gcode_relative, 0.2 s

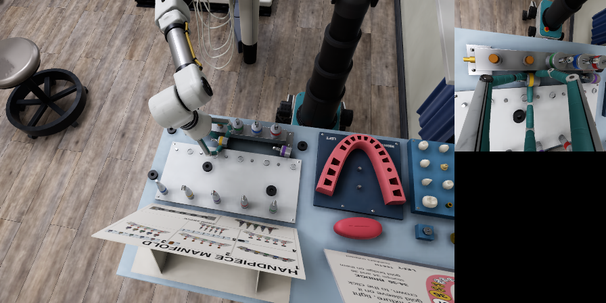R 464 -333 17, -27 26 -93, 45 88 12, 27, tips 0 -16 197, 20 9 199, -20 10 199. Base. Camera 906 -147 868, -42 -17 -89, -22 97 -8

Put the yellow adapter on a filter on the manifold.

G91 G1 X0.0 Y0.0 Z0.0 A0.0 B0.0 C0.0 S11.7
